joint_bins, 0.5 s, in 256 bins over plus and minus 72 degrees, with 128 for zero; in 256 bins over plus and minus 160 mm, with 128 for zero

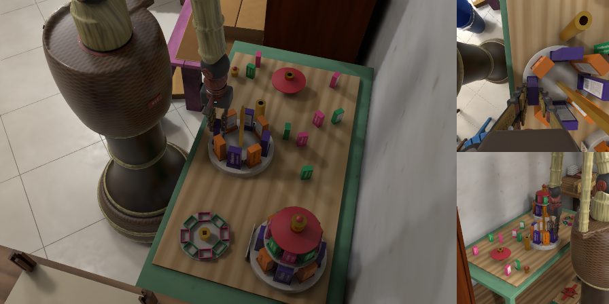R joints -14 17 51 105 6 6 -107, 400 93 888, 0 1 -100, 91 41 1, 23. Torso joints 385. Base. Camera 956 -513 1986, -35 42 -84, 76 65 0

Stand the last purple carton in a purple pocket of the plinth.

128 129 128 128 127 128 129 74 128 128 128 128
